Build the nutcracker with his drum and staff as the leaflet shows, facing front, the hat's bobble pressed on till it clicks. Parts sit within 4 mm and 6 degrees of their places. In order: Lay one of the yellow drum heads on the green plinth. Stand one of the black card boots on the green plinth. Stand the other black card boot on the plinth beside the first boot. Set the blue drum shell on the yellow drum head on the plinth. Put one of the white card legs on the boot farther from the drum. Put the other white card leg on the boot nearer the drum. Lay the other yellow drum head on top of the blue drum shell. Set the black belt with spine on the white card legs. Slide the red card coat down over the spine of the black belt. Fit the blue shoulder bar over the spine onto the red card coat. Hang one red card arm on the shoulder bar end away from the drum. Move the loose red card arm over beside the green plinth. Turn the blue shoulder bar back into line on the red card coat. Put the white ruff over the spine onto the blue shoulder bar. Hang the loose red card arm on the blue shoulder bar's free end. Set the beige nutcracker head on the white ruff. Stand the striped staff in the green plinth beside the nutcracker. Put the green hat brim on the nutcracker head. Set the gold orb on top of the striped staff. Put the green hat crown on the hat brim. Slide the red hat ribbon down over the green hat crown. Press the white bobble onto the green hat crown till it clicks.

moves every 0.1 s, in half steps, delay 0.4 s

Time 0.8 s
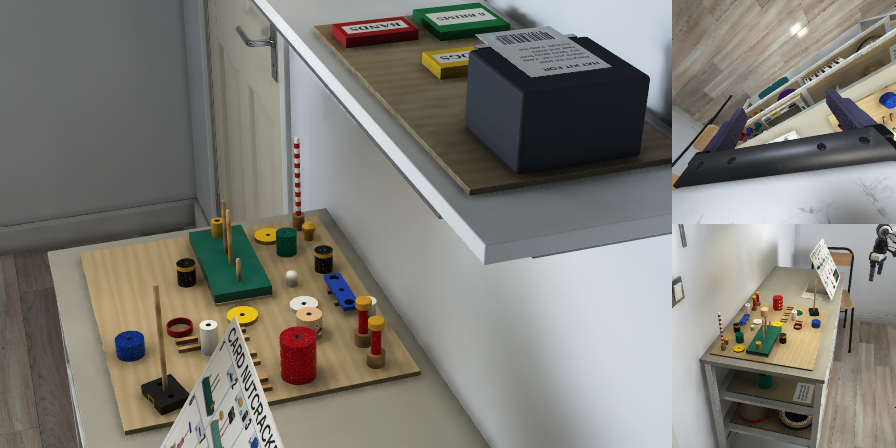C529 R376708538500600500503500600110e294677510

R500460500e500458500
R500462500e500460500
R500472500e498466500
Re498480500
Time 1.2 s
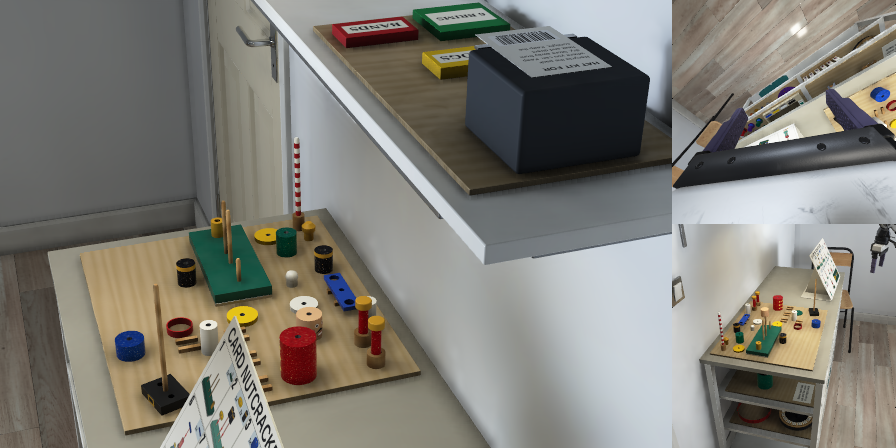C529 R376697538500600500503500600110e294666510

R500498500
hold
R500498500
hold
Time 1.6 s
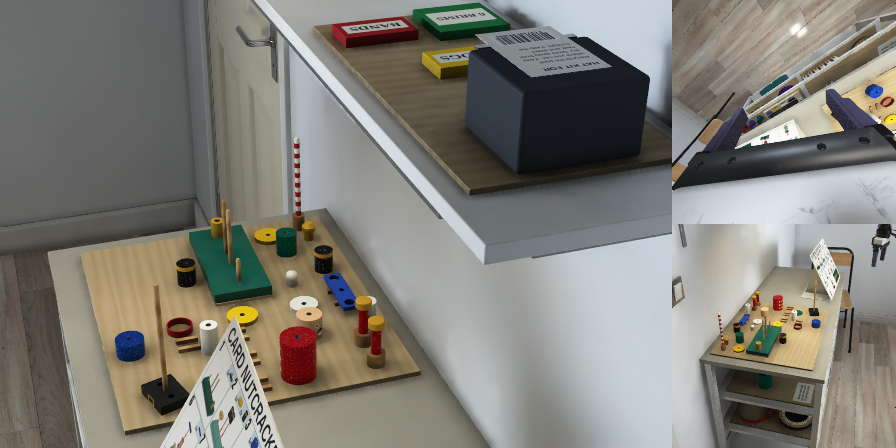C529 R376690538500600500503500600110e294658510

B501500501
B507501508
B519502520
B534504535
B546507547
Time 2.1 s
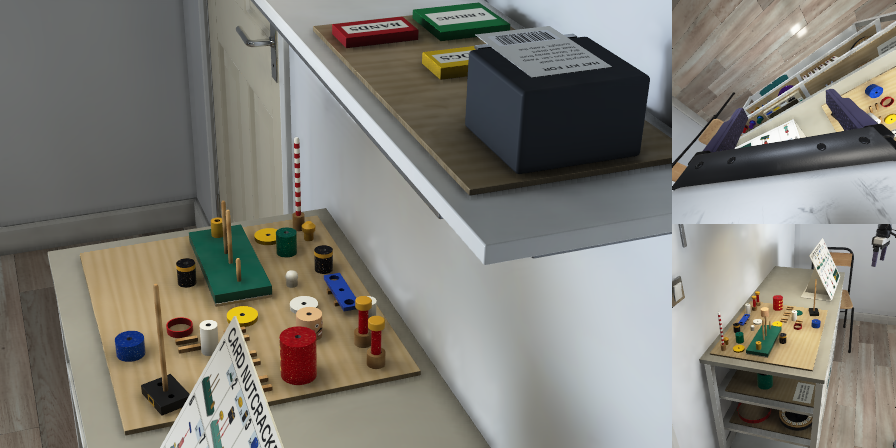C529 R376690538500600500503500600110e294657510

B554509556
B559509561
B560509562
B557509560
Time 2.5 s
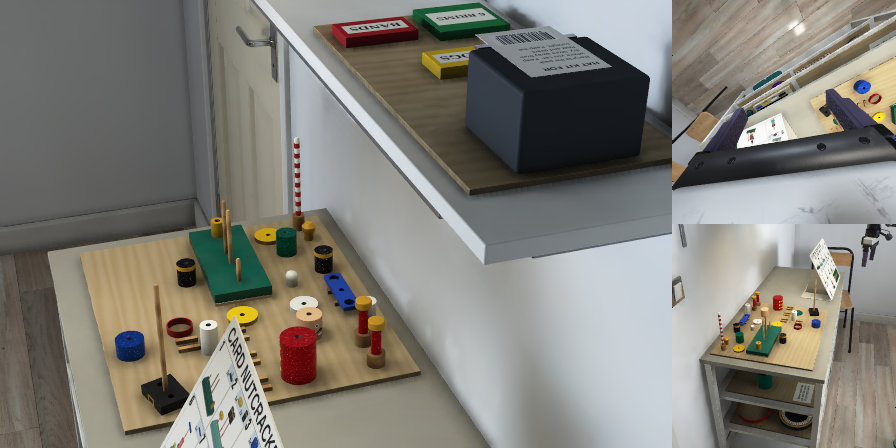C529 R390690550501600500495500600110e306657514

B551509554
B542507545
B530504532
B517502518
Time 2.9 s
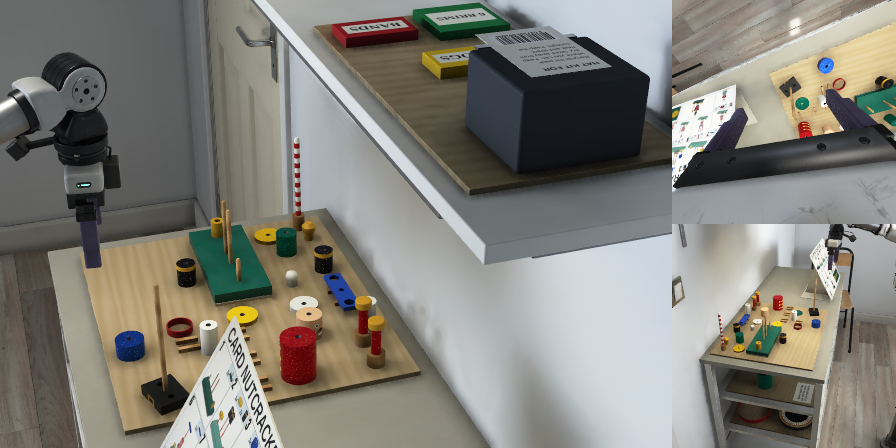C529 R423690584500600500477500597110e346657532

hold
hold
hold
hold
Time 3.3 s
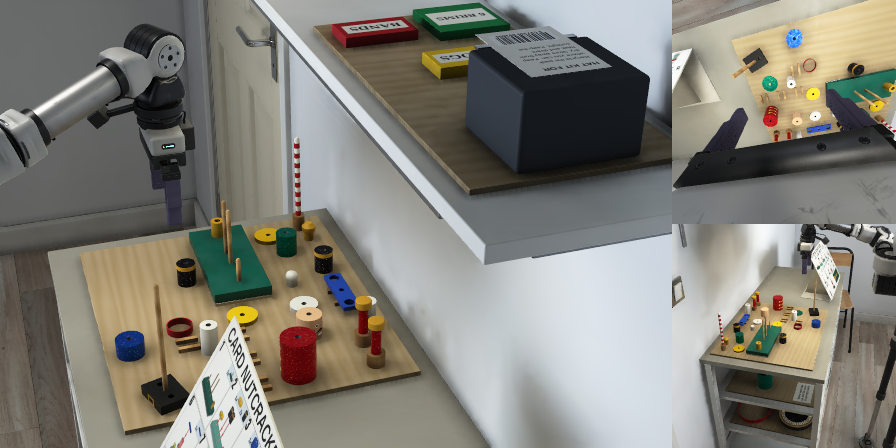C529 R440690610500600499466501594110e373657552

hold
hold
hold
hold
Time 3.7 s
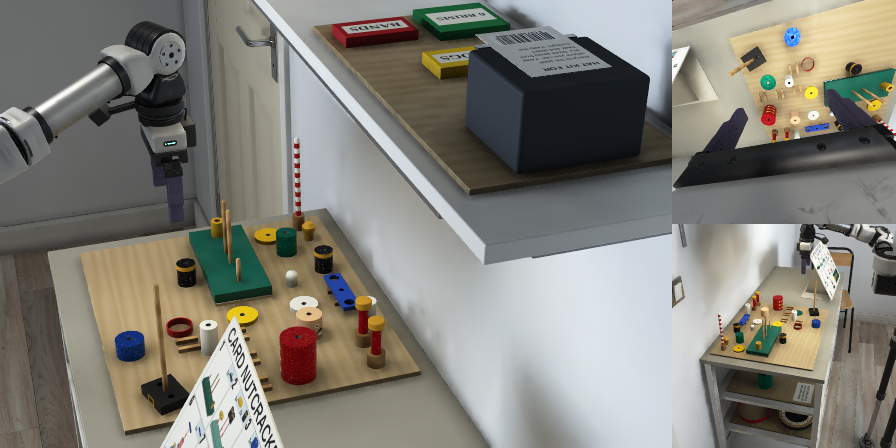C529 R440690610500600500465500594110e375657553

E499500
E484505
E457514
E430523
E417527
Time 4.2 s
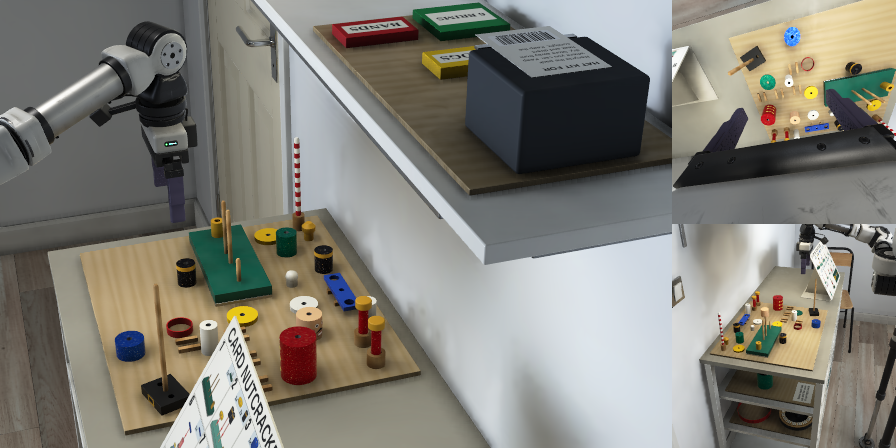C529 R440690610500600500465500594110e375657553

E427524
E453516
hold
hold
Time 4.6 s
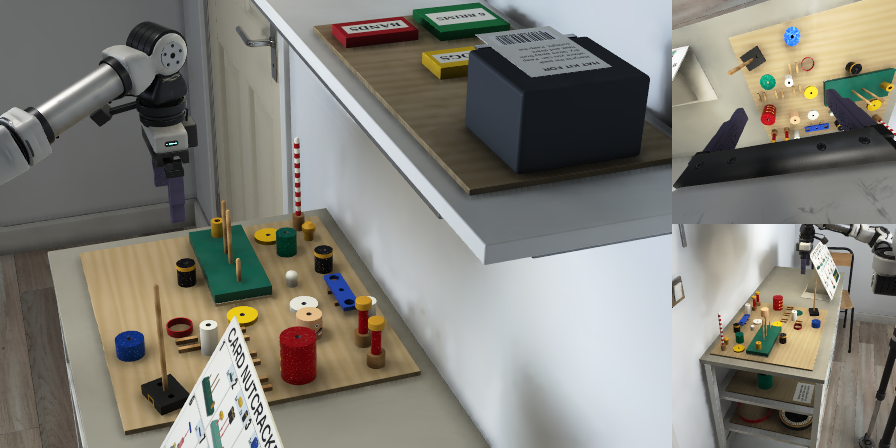C529 R440690610500600500465500594110e375657553

hold
hold
hold
hold
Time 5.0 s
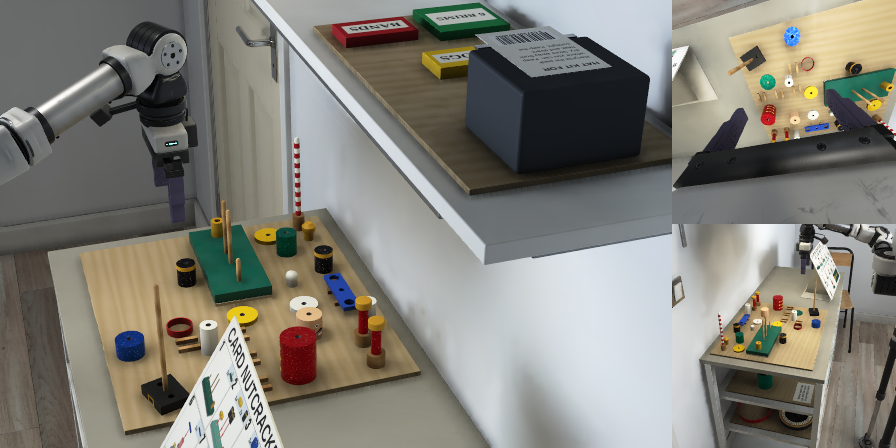C529 R440690610500600500465500594110e375657553

R502506502500506502500e500490502
R504512504500514502460e498478504
R505520508498522504460e499464508
R507526513498530506460e505460512
R509530515499536508500e513474513
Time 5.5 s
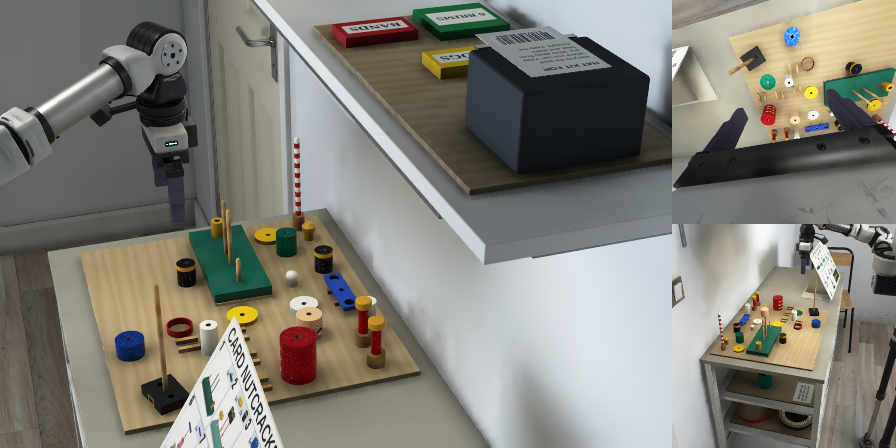C529 R440690611500600500466500594110e375657553

R509532515499538508464
R509534515499538508500
R511534515501538508500
R509532515501538508500
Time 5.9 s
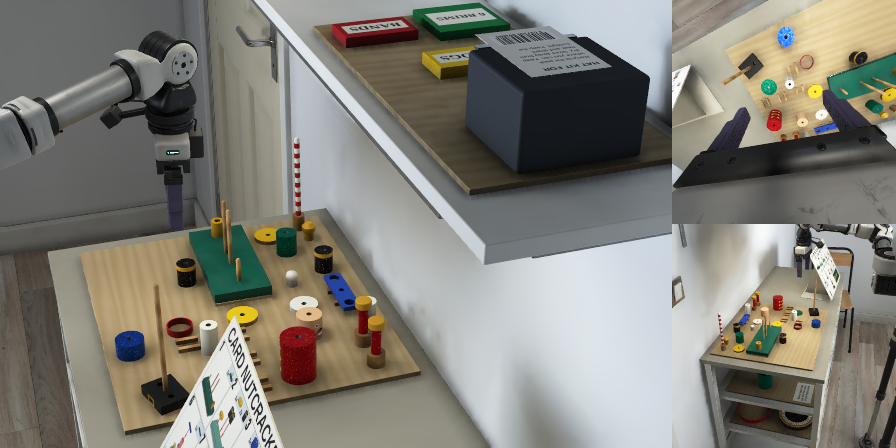C529 R442696613495600499488500599087e376649556

R509532517502538506500
R511532517502538506500
R511532517503536508500
R509532517504536506500
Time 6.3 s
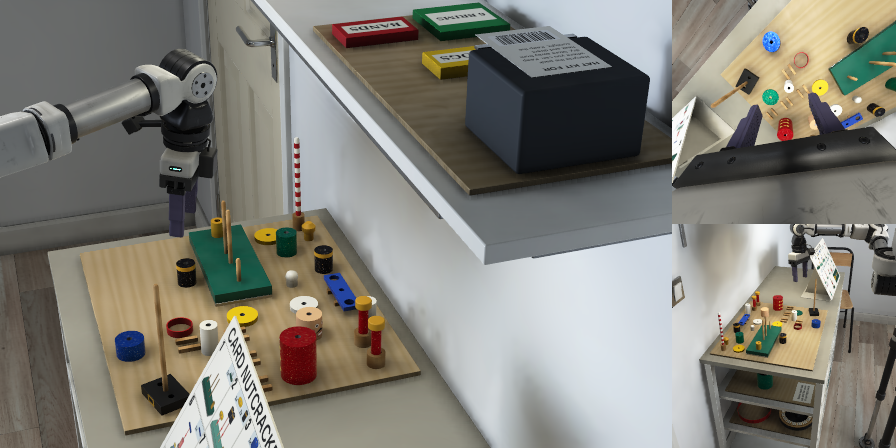C529 R443702616489599501513500599066e380650557

R509532517504538506500
R511532517506538506500
R511532517506538506500
R511532517506538506500
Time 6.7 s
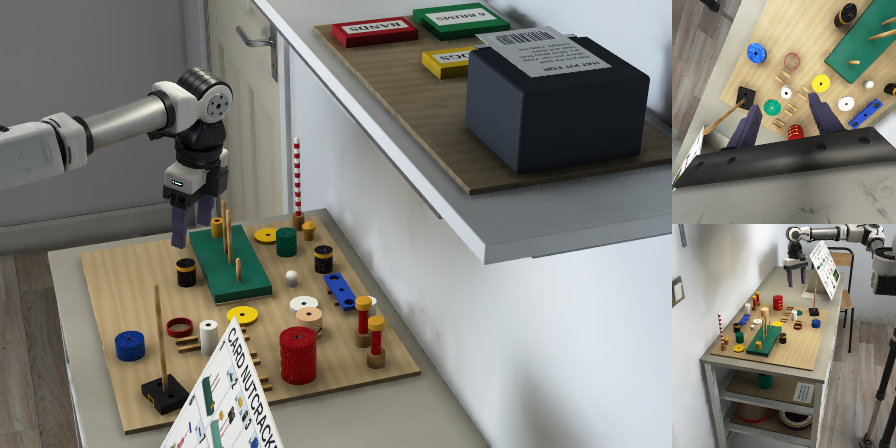C529 R446710620485599507544500590066e384653559

R511532517506536504500
R513532517506536504500
R513534517508538505500
R513534519508538505500
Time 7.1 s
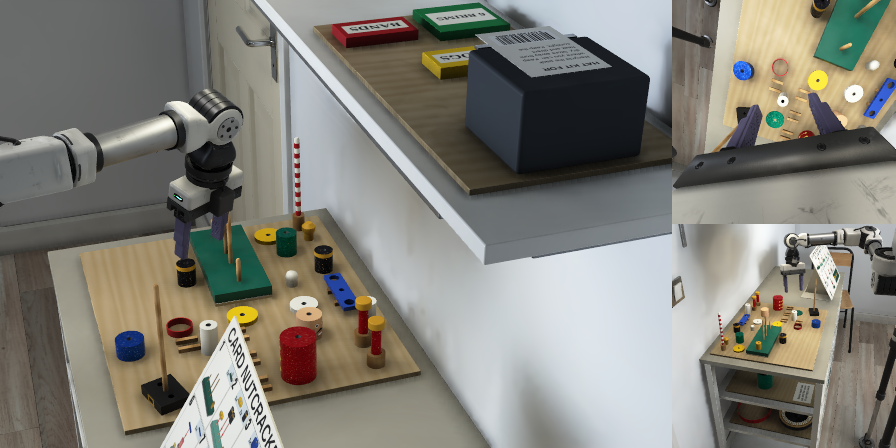C529 R448716623483597515565500576066e386656559

R513532517508538503500
R513530517508538503500
R513532517508536503500
R515532517508536503500
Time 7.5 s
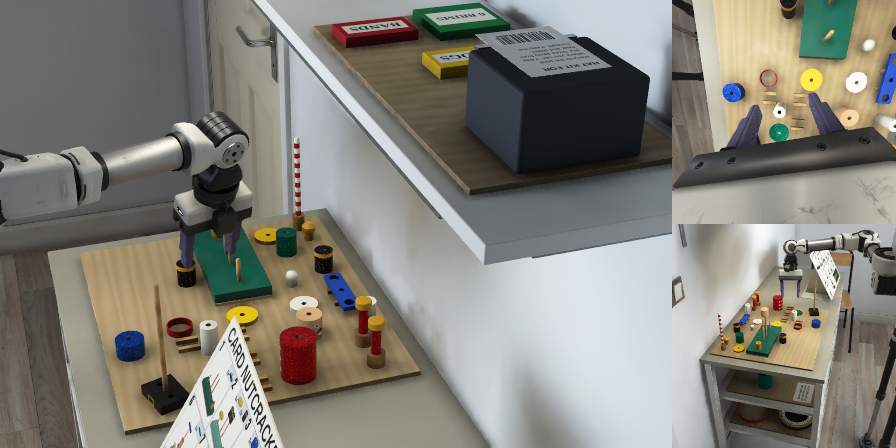C529 R451725628485596525586500552066e387662559

R515532517508538501500
R515532515508538501500
R513532515508538501500
R515532517508538499500
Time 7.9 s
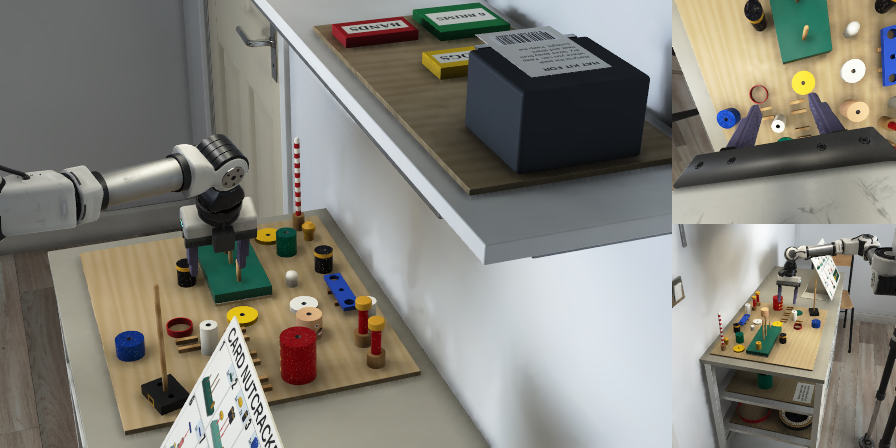C529 R453731631490594533596500529066e387665558

R515532515508536499500
R515532515508536499500e496510498
R515532515508538499500
R517530513508538497500
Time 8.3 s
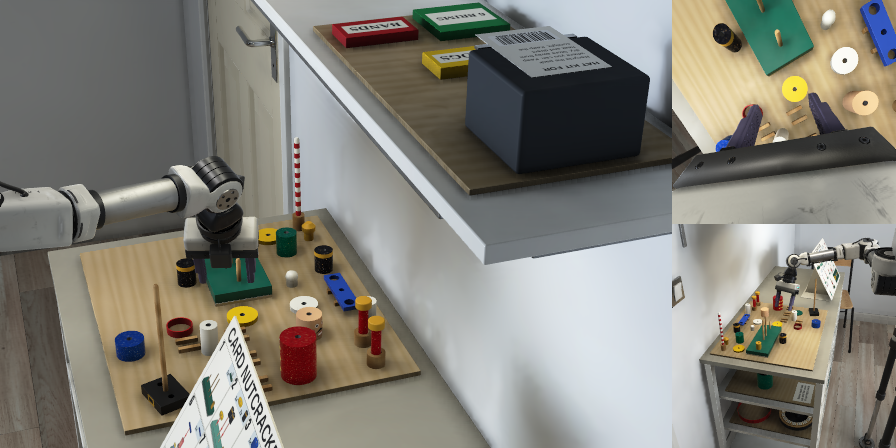C529 R457738635502591541600499497066e385671557

R515530513508534497500
R511522509506526496500
R508514507504518498500
hold
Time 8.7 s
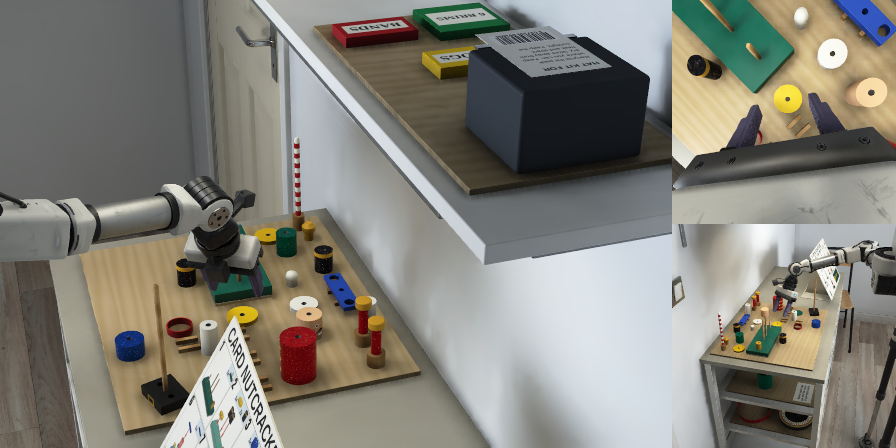C529 R460745639515588544595500469066e384673556

hold
hold
hold
hold
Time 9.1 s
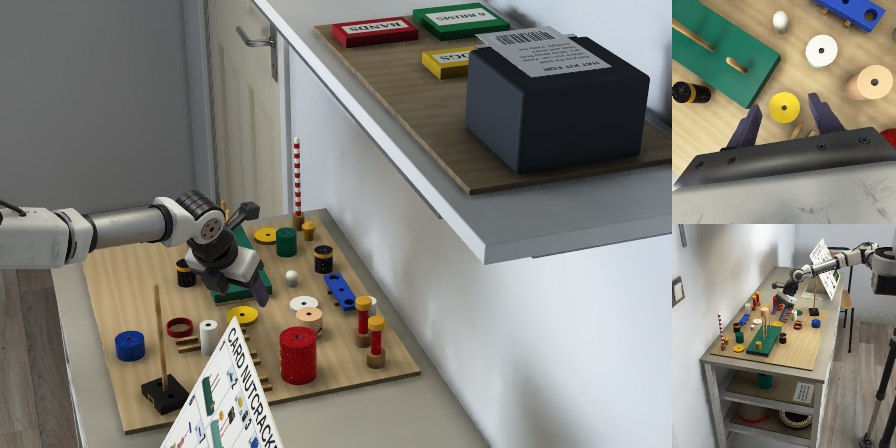C529 R462749640522587545590500456066e383674556

R500508502
R498520502
R496530504
R496536504
R498532504
R500522502
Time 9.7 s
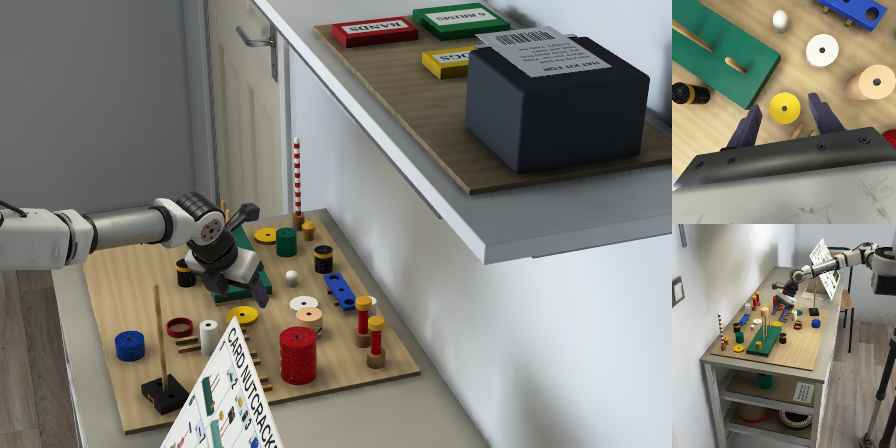C529 R462750641522587545590500456066e384675556

R500512500
hold
hold
R500500500500500500483
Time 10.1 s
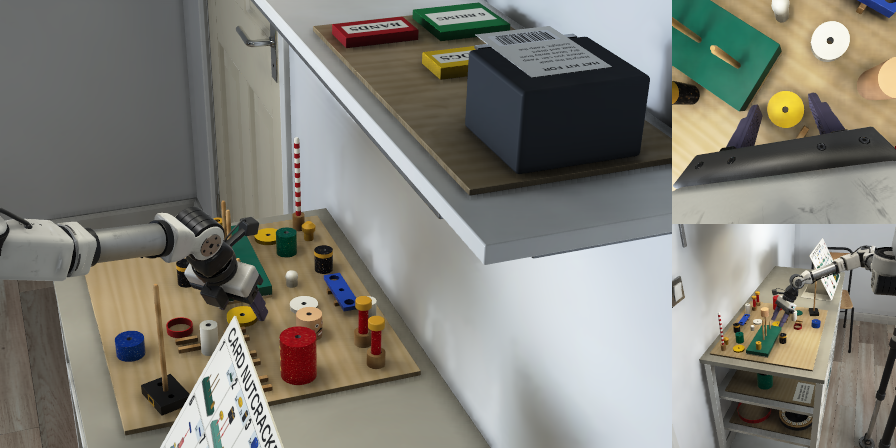C529 R461757642522587545590500456066e384679557

hold
hold
hold
hold
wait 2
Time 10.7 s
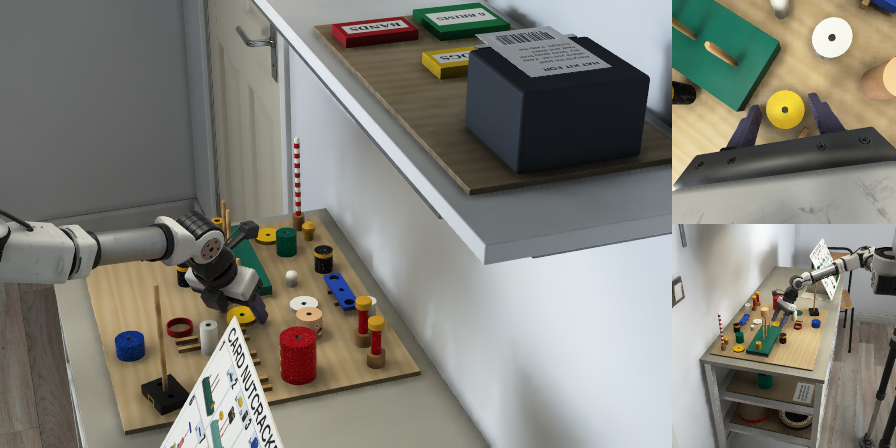C529 R461758641522587545590500456060e384679557

hold
R500484504
R499466508
R497458514500504500500
R497456520500510500500
R498450524500522500500
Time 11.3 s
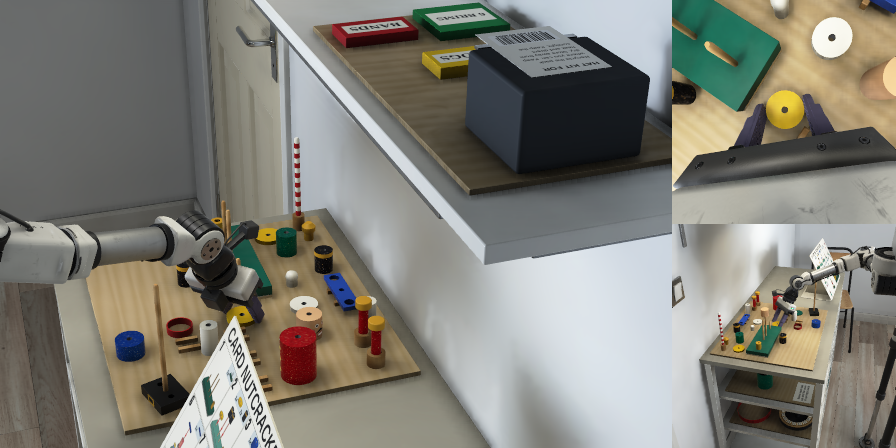C529 R461757642522587545590500456051e384679557

R498444528500532500500
R498446536500538500500
R497454544500538500500
R494474554502538500500e534486524
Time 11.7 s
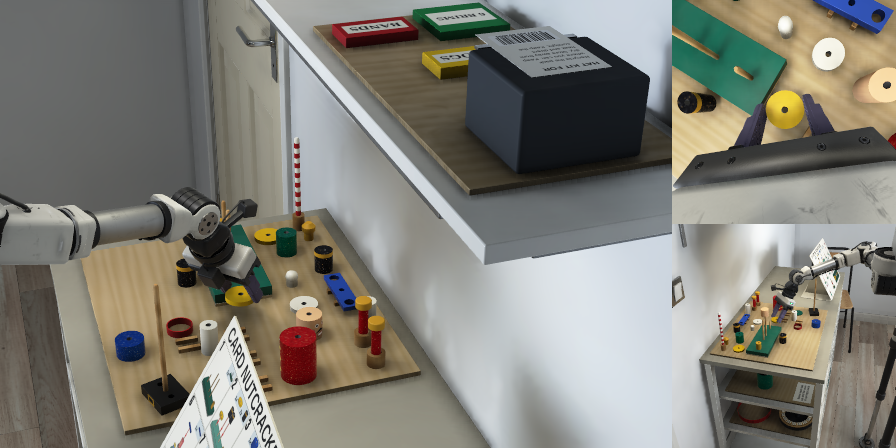C529 R461747646526587543586500449051e385671557

R492492556502536500500e540506527
R493504544500528500500
R496506530500518500500
R499506514500510500500
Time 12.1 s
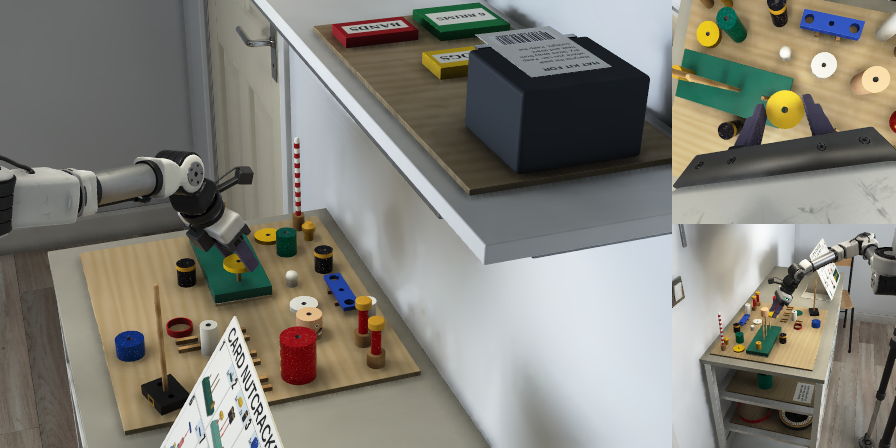C529 R460737653535587535571500429051e389663560

R500502504
hold
hold
hold
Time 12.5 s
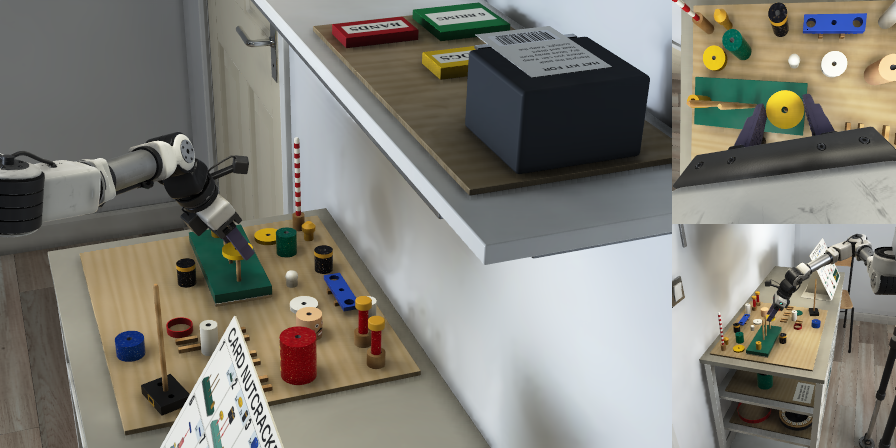C529 R459738662541587528556500417051e397665565

hold
hold
R498502498
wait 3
R500506500
R500514498
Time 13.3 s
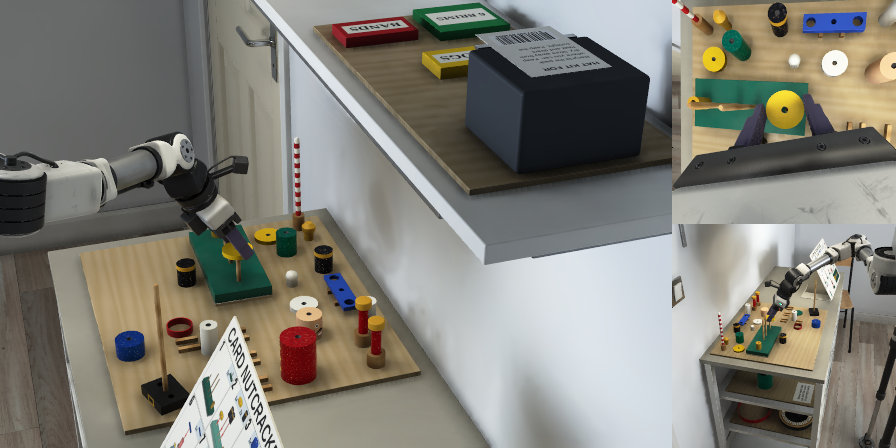C529 R458738661541587528556500417051e397665565

R500518498
R500516500
R500514500
R500512500
hold
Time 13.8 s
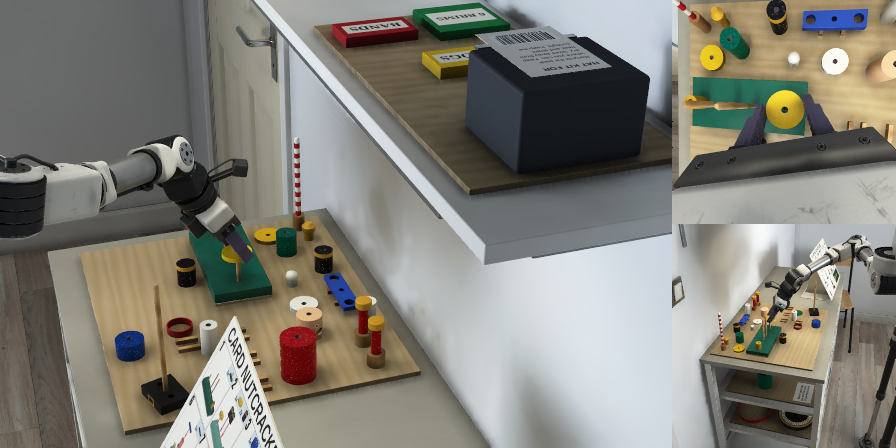C529 R458740661541587528556500417051e397666565

hold
hold
hold
hold
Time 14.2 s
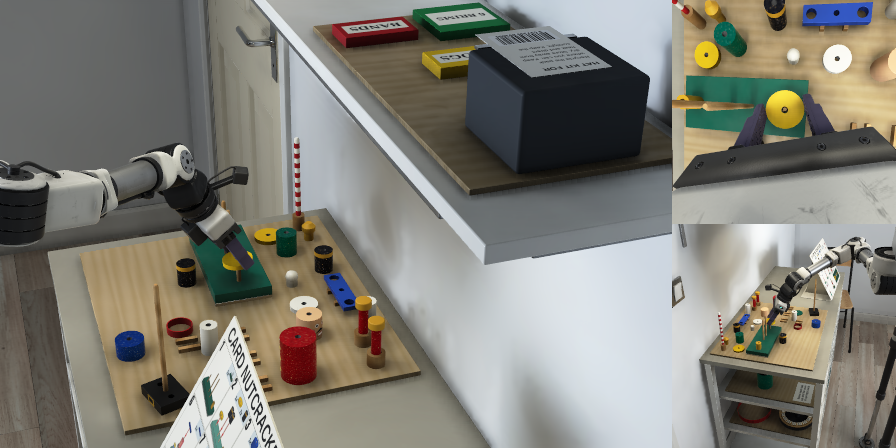C529 R458743661542587528556500417051e397668565

hold
R500498500
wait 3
R500510500
R498520500
R498532500
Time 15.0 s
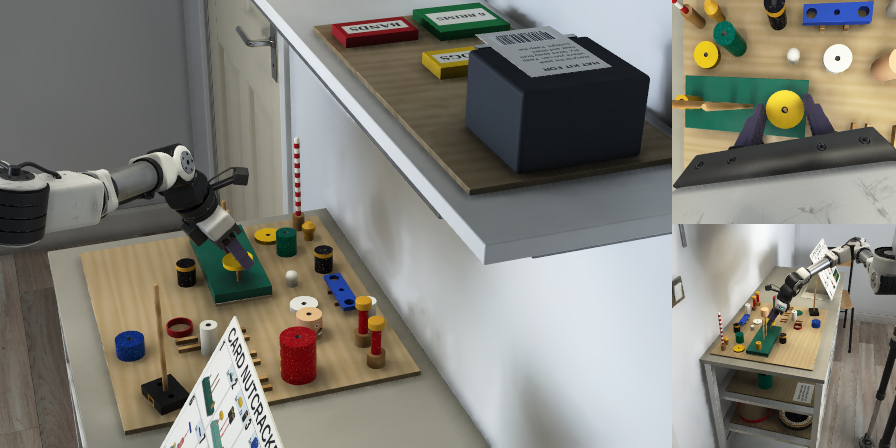C529 R458743661541587528556500417051e397668565

R500540500500500502497
R500532500
R500518500500500500500
R500508500
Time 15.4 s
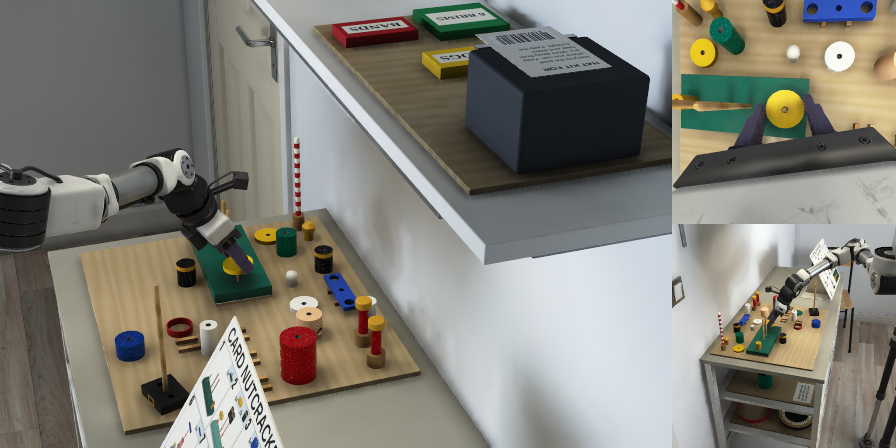C529 R458746661542587528556500417051e397670565

hold
hold
R500500500
hold
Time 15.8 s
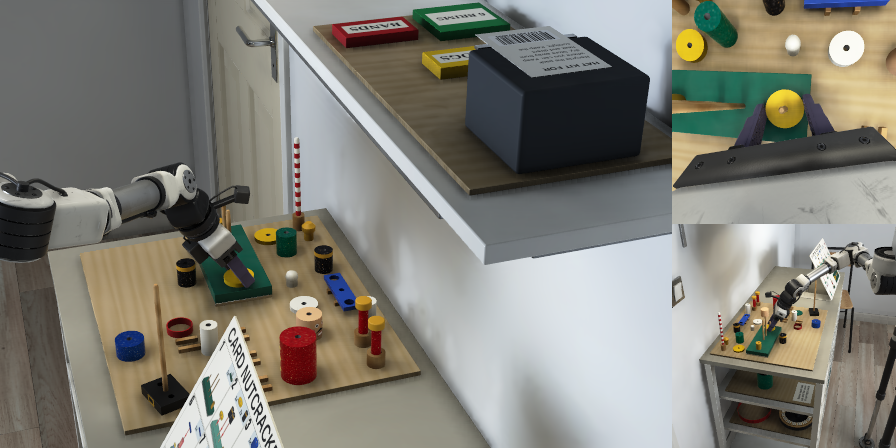C529 R458751661541587528556500417051e398674566

hold
R500500500500500500515
hold
hold
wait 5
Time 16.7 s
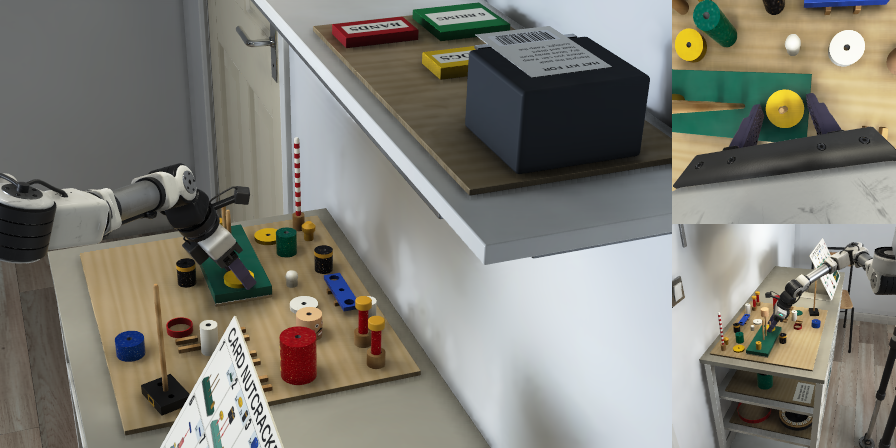C529 R458752661541587528556500417066e398675566

R492490503
R484480505
R475478508500504500500
R469482510500510500500
R461484513500520500500
R457486513500530500500e511508509
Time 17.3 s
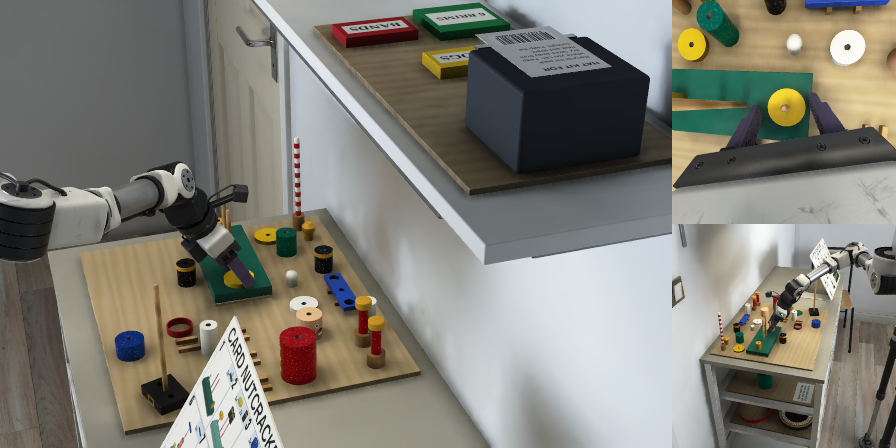C529 R457750662541587528556500417066e398674566

R457488513500532500500
R459490511500530500481
R465494510500524500500
R471496508500520500500
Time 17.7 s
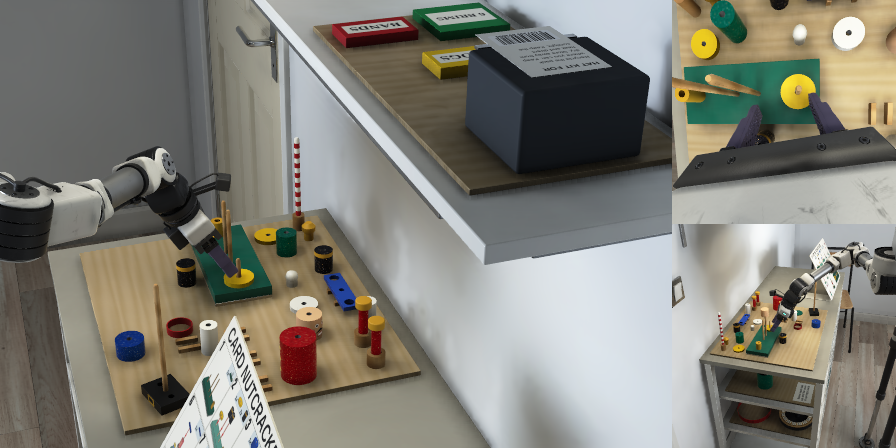C529 R450746664544587523547500412066e397674566

R467496510500524500500
R461494511500528500500
R465496510500524500500
R478498505500518500500
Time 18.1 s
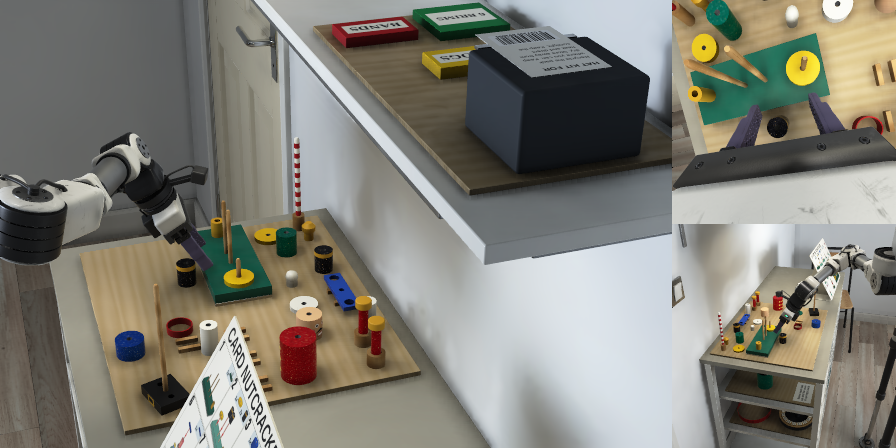C529 R441744666548587513526500403065e402678570

R490500501
hold
hold
hold
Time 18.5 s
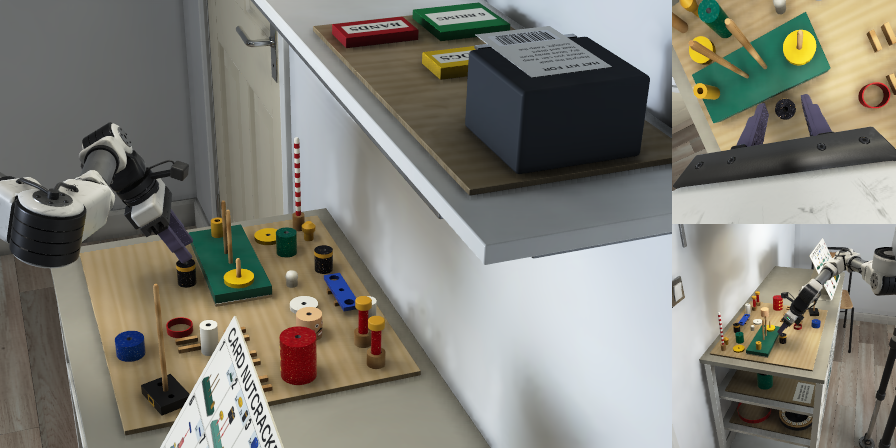C529 R434743668550587506510501400047e405681574

R500500500
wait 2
R500508500
R500520502
R500536502
R502544502
R502538502
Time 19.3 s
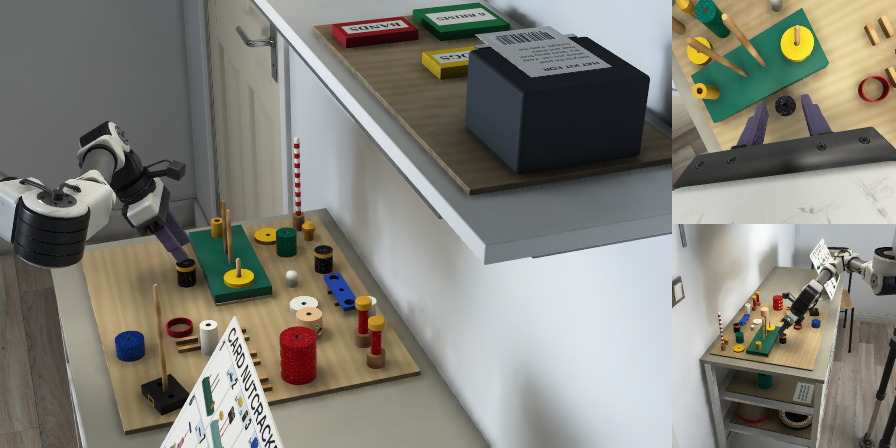C529 R434743668550587504507501400047e406682575

R500526502
hold
hold
R500500498
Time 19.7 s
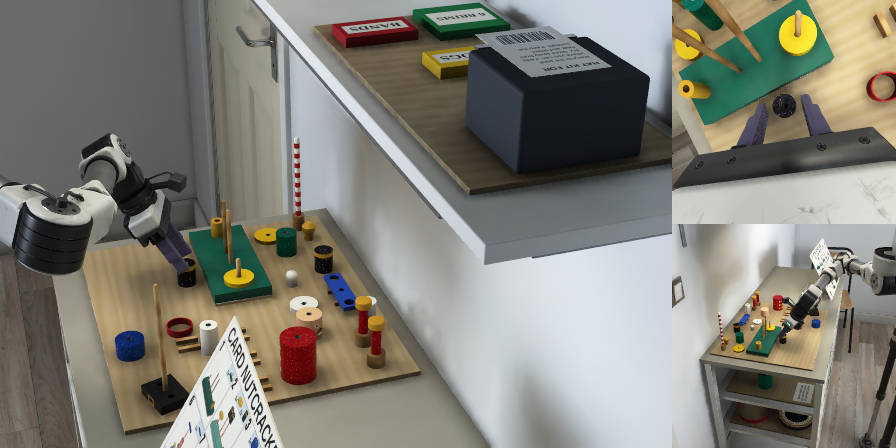C529 R434750668550587504507501400047e406685576

R500500498500500500483
R500500500
hold
hold
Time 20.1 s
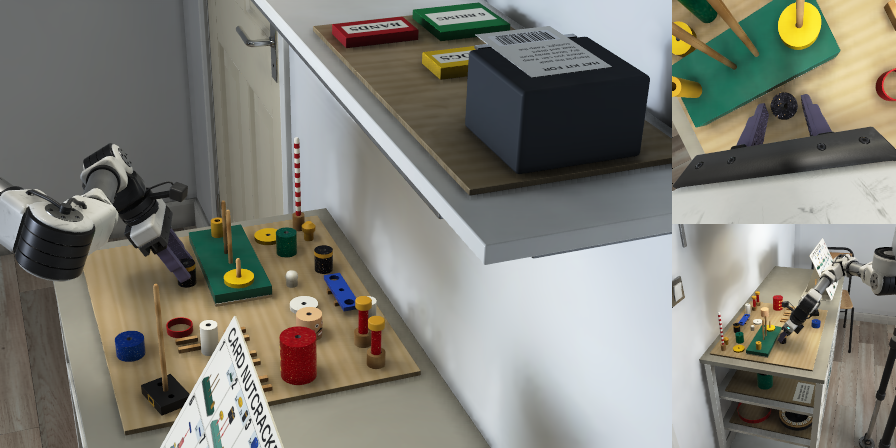C529 R434753668550587504507501400047e406687576

hold
hold
hold
hold
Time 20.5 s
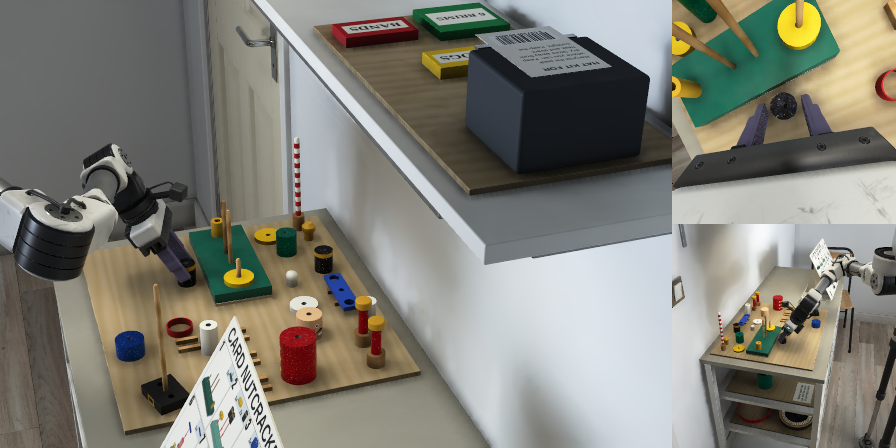C529 R434753668550587504507501400043e406687576

R500500500500500500497
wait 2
R502484500
R504464502500502500500
R506438506500510500500
R509418511500518500500e526464526
R513404511500528500500
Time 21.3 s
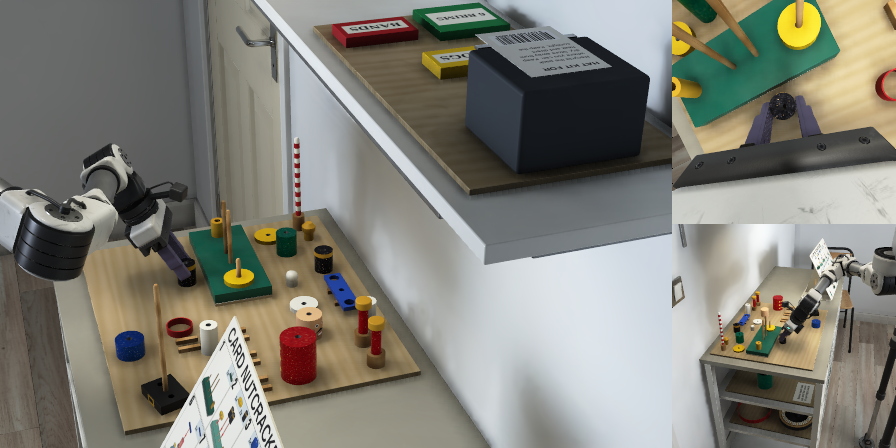C529 R434753668550587504507501400032e406687576

R515400513500534500500
R521408519498534500500
R526424524498532500500e536388559
R526452524500524500500e525390552
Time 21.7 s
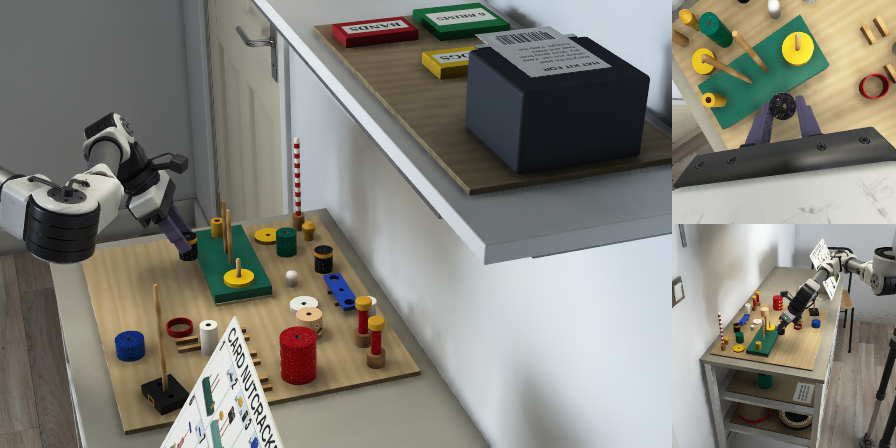C529 R436735670550587498494501400032e411680581

R524476524500516500500e515432541
R532494530500516500500e519460549
R542500537500520498500e524480562
R538500537500518500500e522498556
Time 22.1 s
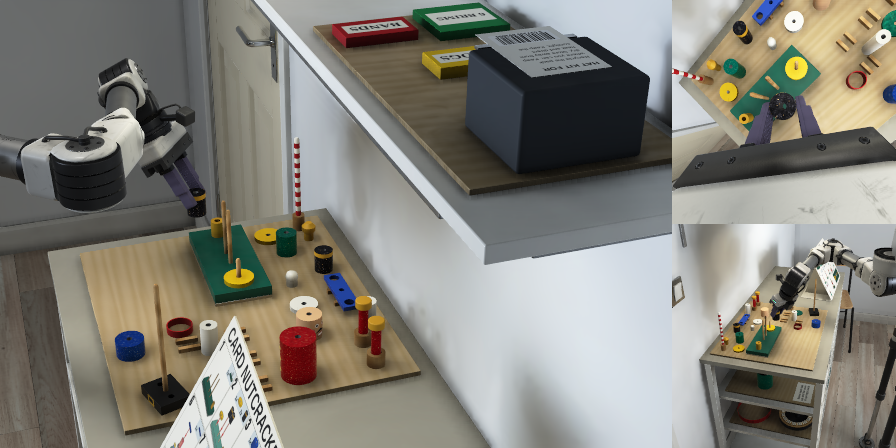C529 R440720674548586487474500404032e417668590

R526500528500514500500e516502537
R513500513e507498518
R504500504e502498504
hold
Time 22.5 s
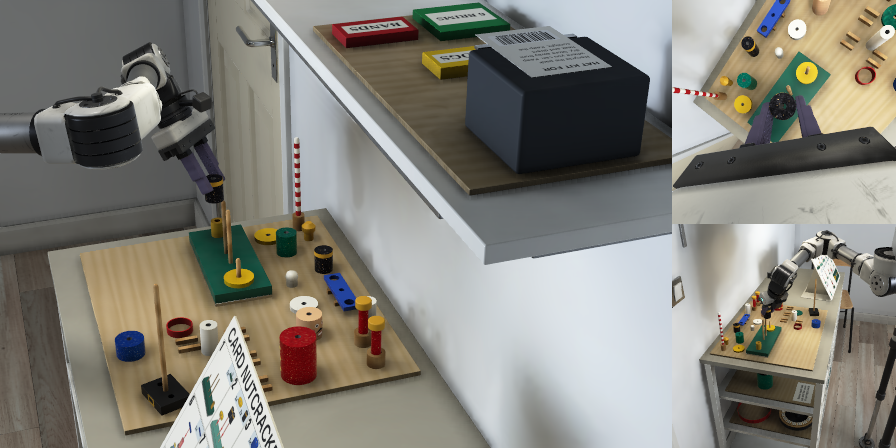C529 R448719682545587480459500409032e423658604

hold
hold
R500506500
R498512500
R498514500
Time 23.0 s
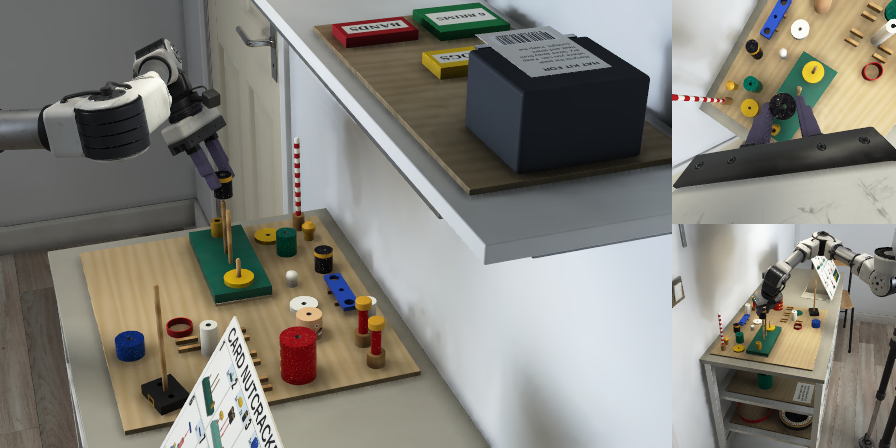C529 R450719684545587478457500410032e424658606

R500514500
R500514500
R500514500
hold
hold
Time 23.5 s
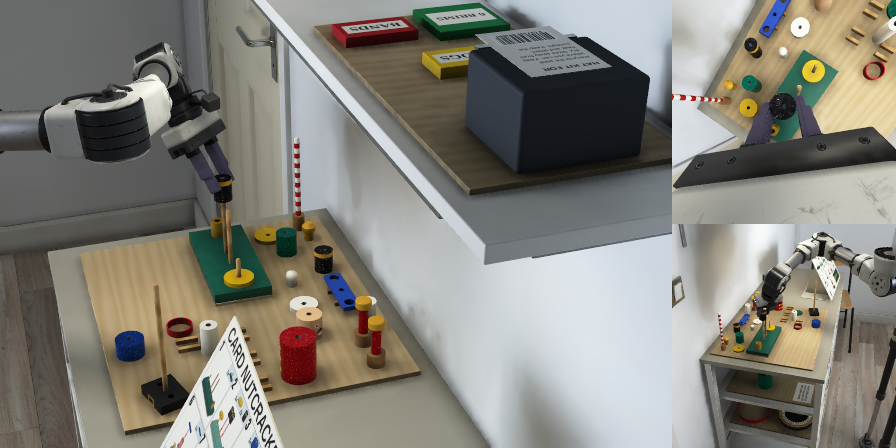C529 R450721684545587478457500410032e424659606

hold
R500516500
R500534500
R500558500
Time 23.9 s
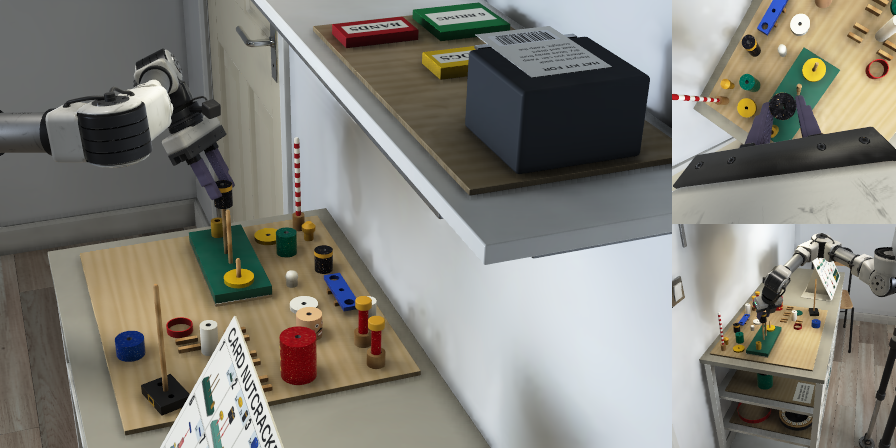C529 R450723683545587478457500410032e424660606

R500576500
R500582500
R500576500
R498554500
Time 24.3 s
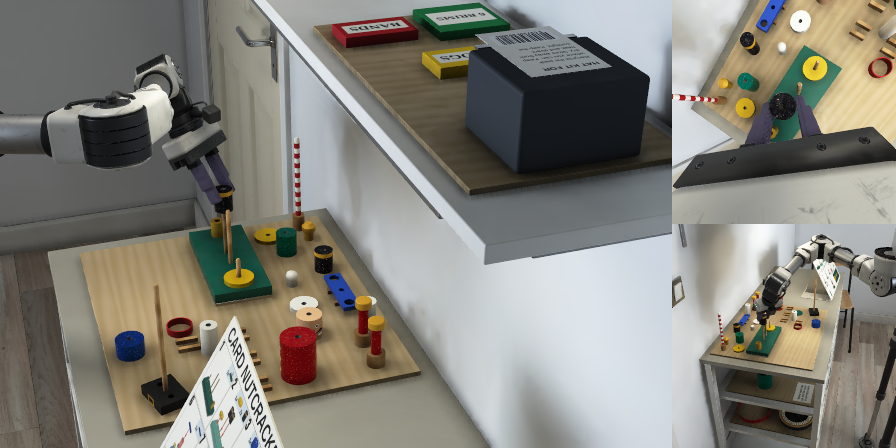C529 R450727684545587478457500410032e424662607

R498532500502500500500
R500514500
hold
hold
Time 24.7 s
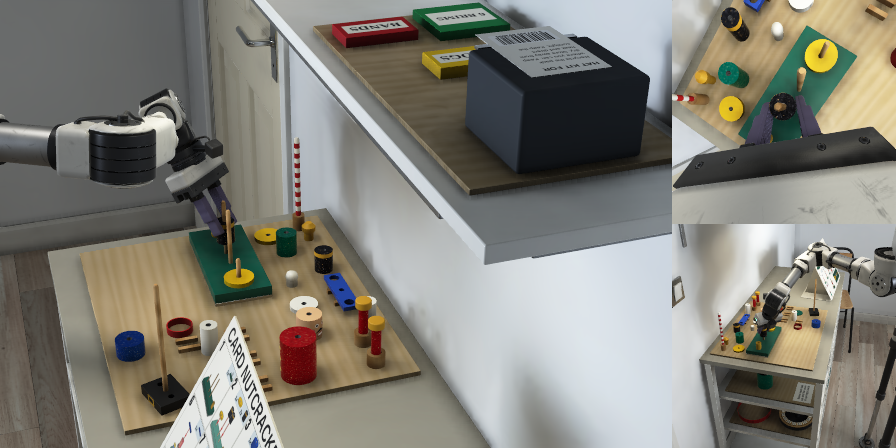C529 R450743684545587478457500410032e426670608

R500498500500500500515
hold
hold
hold
hold
